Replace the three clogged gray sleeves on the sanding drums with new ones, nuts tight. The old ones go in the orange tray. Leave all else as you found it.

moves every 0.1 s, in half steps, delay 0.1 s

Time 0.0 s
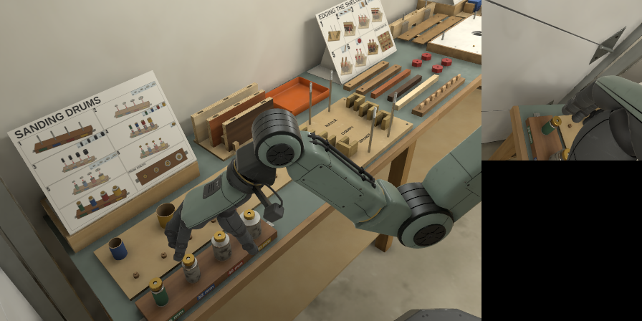C539 R473644364500600500400500503115t519487648i527625649m505626650r484626645e568643375

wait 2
Ri501500500m501500500r500488501
Ri502500500m502500500r500451492
Ri503500500m502500500r502431465
Rm502500500r503443438
Rr504475447
hold
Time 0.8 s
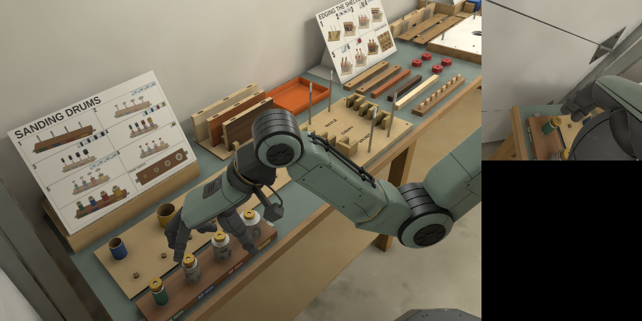C539 R473644364500600500400500503115t519487648i530625649m507626650r484561622e568643375

Rr500500492
hold
R500494500
R500480500e500482500
R500464500e500464500
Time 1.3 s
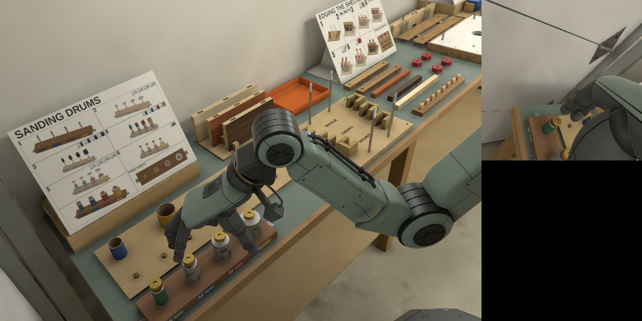C539 R473644364500600500400500503115t519487647i530625649m508626650r487548580e568643375

R500452500e498456499
R502452501e496456499
R500456500e498458499
R500464500e502460501
R500476500e506468500
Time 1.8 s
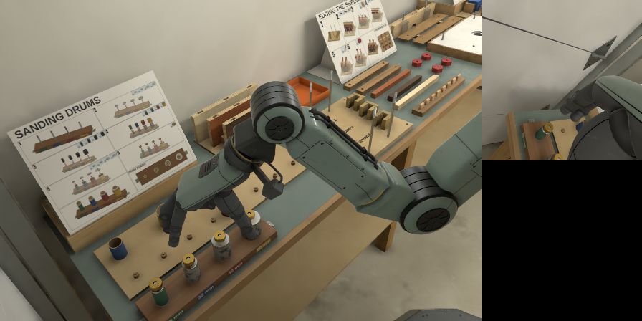C539 R473632364500600500400500503115t519487647i530625649m508626650r487548580e567632375

R500490500
hold
hold
hold
hold
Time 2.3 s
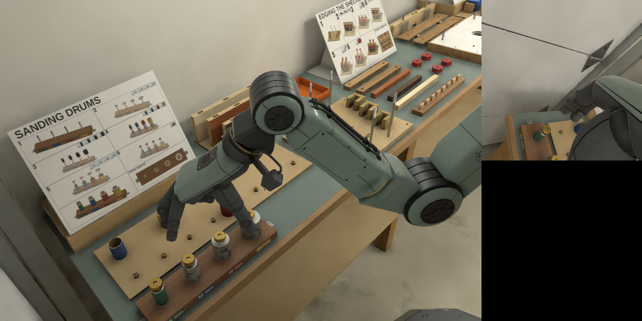C539 R473629364500600500400500503115t519487647i530625649m508626650r487548580e568628375

R526510479500510500500t500503501i500495501m500497500
R555524454500520500500t500506501i500491501m500494500
R578536435500528500500t500509501i500489500m500491500
R593540425500534500500t500510500i500490500m500490500
R604544424501538498500t500510500i500491500m500489500
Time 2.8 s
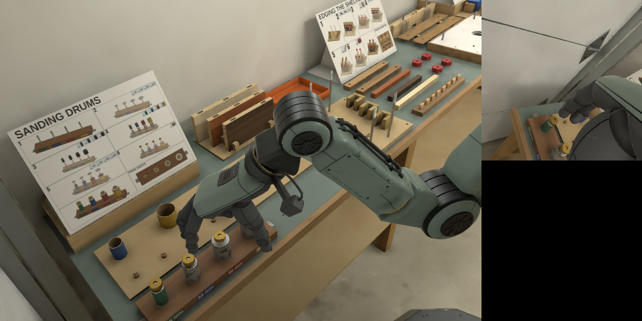C539 R483634356500600499401500516104t520494649i530615650m508619650r487548580e577633370

R609548430501538498500t500510500i500490500m500489500
R611550437501538498500t500510500i500490500m500490500
R613548444501538498500t500511500i500490500m500490500
R615548451501528496500t500511500i500490500m500490500
R615548457501514496500t500510500i500489500m500489500
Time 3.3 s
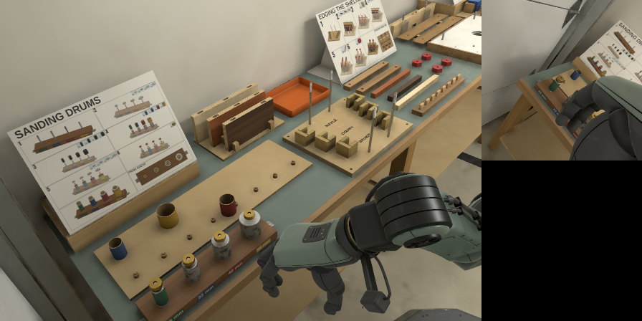C539 R512646338499600500414499550072t520510649i530599650m508602650r487548580e599642362

R598542469t500510500i500489500m500489500
R576532478499496497500t500509500i500495500m500489500
R542518488t500508500i500496500m500495500
Rt500503500m500497500
Rt500499500i500499500
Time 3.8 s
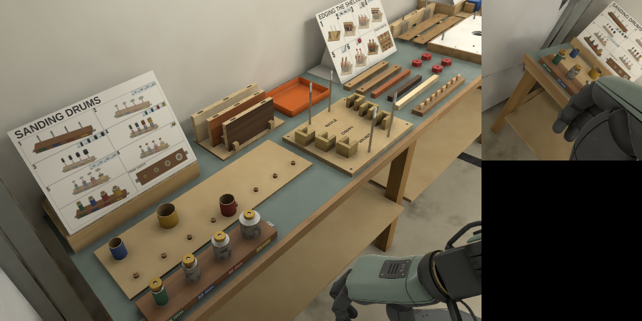C539 R535656330499600500416499554042t520525649i530586650m508586650r487548580e615647367

Rt500506499i500496499m500495499r500500498
Rt500502500i501500500m500499500r499500500
R502500501m500501500r500500501 B502500496
Ri500502500r500500501 B505500488
B508500480
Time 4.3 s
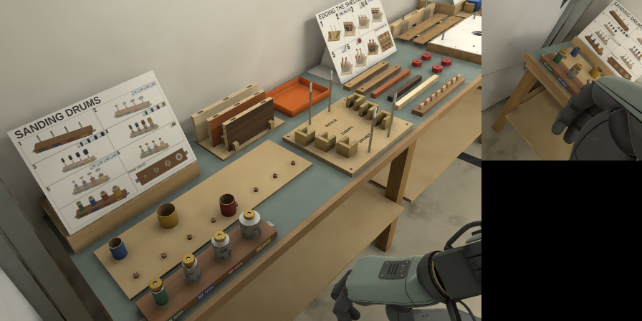C539 R535656330500600500416500554037t520528649i531584650m508584650r486548580e614647367

B511500472
R497500503 B514500464
B516499457
R499500502 B519499451
B521499447
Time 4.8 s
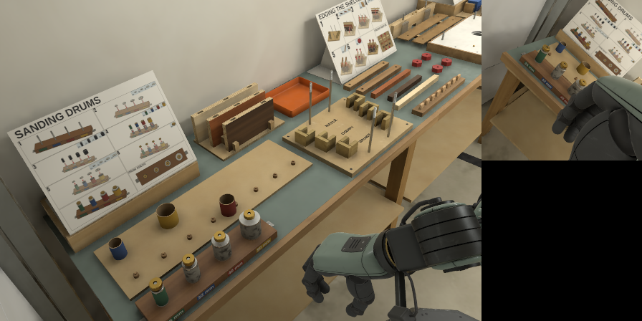C539 R523656345500600500423500564038t520528649i531585650m508585650r487548580e606647372

B523499443
B524499439
B525498436
R501500503 B526498434
B526498436
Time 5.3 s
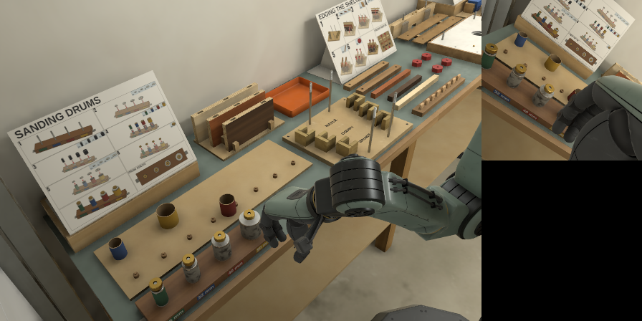C539 R505656376500600500439500579038t520528649i531585650m508585650r487548580e592647384

B526498437
B525498438
B524499441
B522499445
B520499448
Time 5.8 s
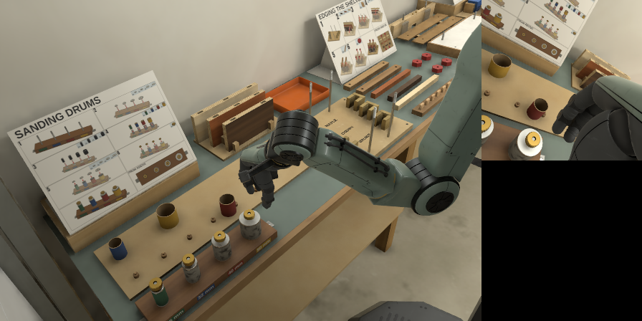C539 R495656414500600500460500592038t520528649i531585650m508585650r487548580e581647400

B518499453
B516499460
B513499467
B510499475
R501498496 B507499483
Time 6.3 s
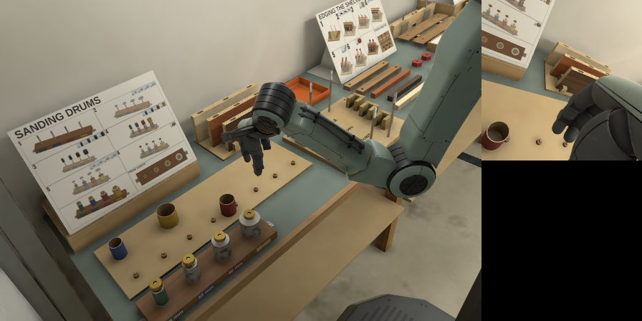C539 R493656441500600500476500597038t520528649i531585650m508585650r487548580e575647412

R499498496 B504500491
hold
hold
hold
hold
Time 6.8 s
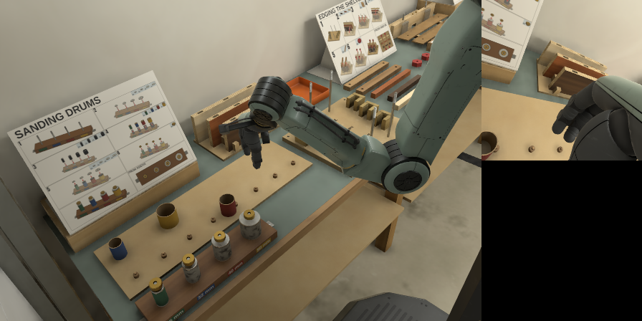C539 R493656446500600500480500598038t520528649i531585650m508585650r487548580e574647415

hold
R496512480
R493526458
R487536441500502500500
R485540430500506500500
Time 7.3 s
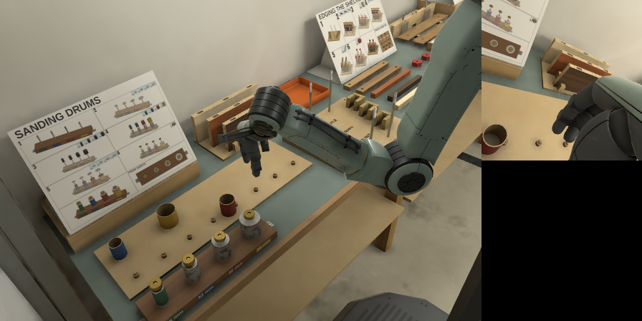C539 R492659441500600500480500598038t520528649i531585650m508585650r487548580e575647414

R484544426
R485544428
R488536439
R492528453
R496516473
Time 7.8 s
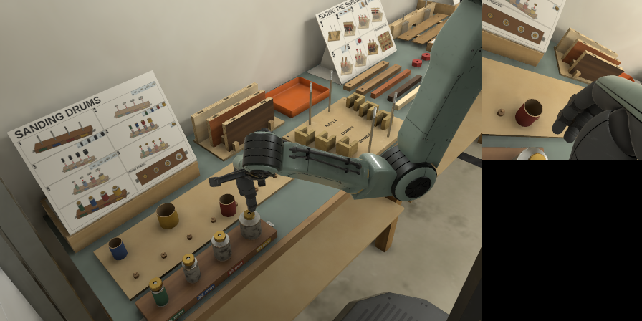C539 R488671421500600501482499598038t520528649i531585650m508585650r487548580e575647410

hold
R500500500498502499500
hold
hold
R499518502500504500500t500502500i500499500m500498500
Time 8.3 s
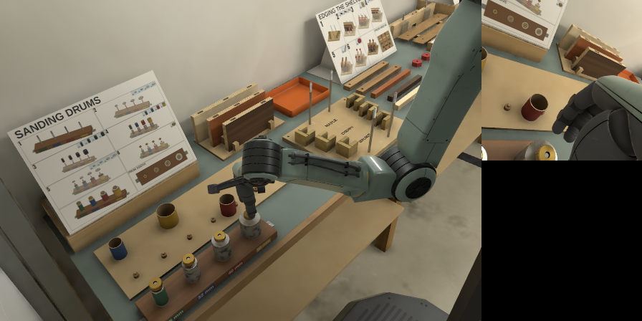C539 R487672419500600500483500599038t520528649i531585650m508585650r487548580e574647409

R501538504500508500500t500504499m500499500
R503542505500506500500t501512498i500496500m500495499r500500498
R501534503t499500500i500499500m500499500r500500499
R499518502t500506499i500498499m500497499r500500499
R501510503t501497501i500501501m500501501r500500501
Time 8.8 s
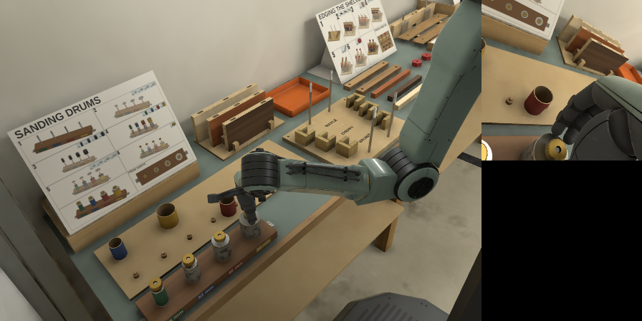C539 R487680419500600500487500599031t519532648i531582650m508582649r487548579e576647409

Ri500501501
Rt501496501
Rt501496501
R499506497t501496501m500502500
R498504493
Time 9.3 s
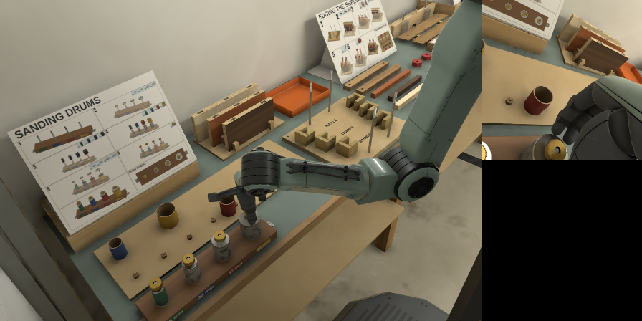C539 R487680420500600499487501599033t519531648i531583650m508582650r487548580e576647409

R497502495
Rt500499500
Rm500499500
Rt500501500
Rt500502500i500497500
Rt500506500i500493500m500500499
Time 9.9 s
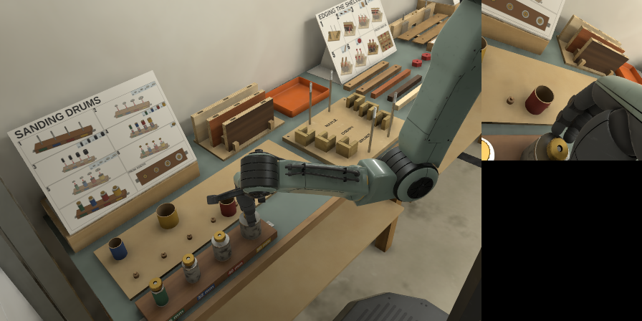C539 R487680419500600500487500599036t519529649i531583650m508584650r487548580e575647409

hold
Rt500505500i500493500
Rt500506499i500495499m500498500
Rt501518495i499490496m500492498r500500497
R500502500500498500500t503529490i498484494m500487496r500500496
R500502500t503532488i497482494m500488496
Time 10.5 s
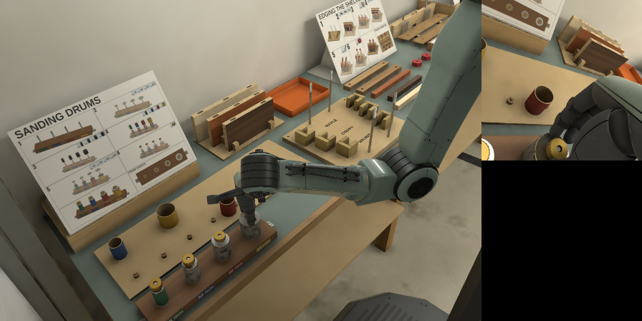C539 R487680419500600500487500599030t519532649i531579651m508583649r487548580e575647409

R499502502500496500500m500494498r500500497
R499502502500490500500r500500497
R499502502500478500500r500500497
R499502502498452499500r500501497
R499502504498428499500r500501497
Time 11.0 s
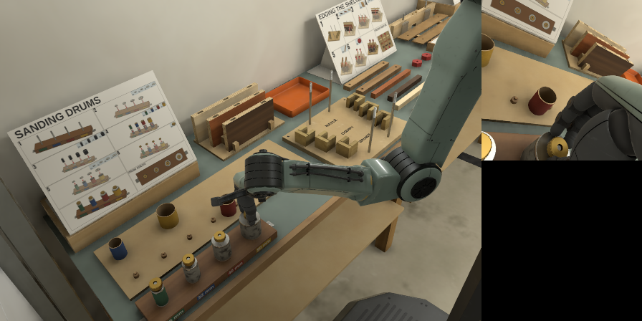C539 R487680419500600501479499598024t521534649i531581651m508574647r487549573e578648410

R499502502500420500500
R497502501499422502500r500501497
R496502501497428501500t501530489i498477493m499494498
R496502501500434500500
R497502501500438500500t503529490m500493498r500502499
